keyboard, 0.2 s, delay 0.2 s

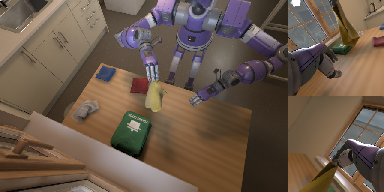R 6 604 385, 13 77 -63, 15 -64 -75, 0, tips 15 41 125, 22 51 126, 3 51 126, -13 47 122. L 236 826 363, -36 93 -10, 80 36 48, 38, tips 15 -20 124, 21 -74 126, 4 -74 125, -12 -74 121. Base. Camera 1816, -7 90 44, 100 8 0

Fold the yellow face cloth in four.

L> a8 r6 w6 i5 q4 j2 z2
